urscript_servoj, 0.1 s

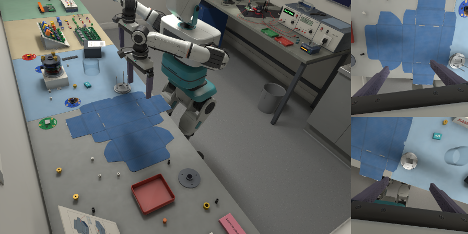R joints 128 42 -94 115 -56 97 -106, 340 -153 237, 0 0 -100, 0 -100 0, 128. L joints 122 29 -102 81 -63 98 -129, 490 155 235, 0 0 -100, 0 -100 0, 128. Torso joints 295. Base. Camera 1052 919 948, -54 -50 -68, -74 66 11
servoj([2.2273, 0.7310, -1.6430, 2.0088, -0.9713, 1.6940, -1.8432]) # right
rq_move(0) # right
servoj([2.1254, 0.5060, -1.7865, 1.4186, -1.1042, 1.7076, -2.2483]) # left
rq_move(0) # left
set_torso([0.295])
set_base([0.000, 0.000, 0.0000])

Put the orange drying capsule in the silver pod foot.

servoj([2.2272, 0.7298, -1.6430, 2.0086, -0.9713, 1.6939, -1.8425]) # right
servoj([2.1253, 0.5072, -1.7864, 1.4196, -1.1044, 1.7071, -2.2486]) # left
set_base([0.000, 0.000, 0.0353])
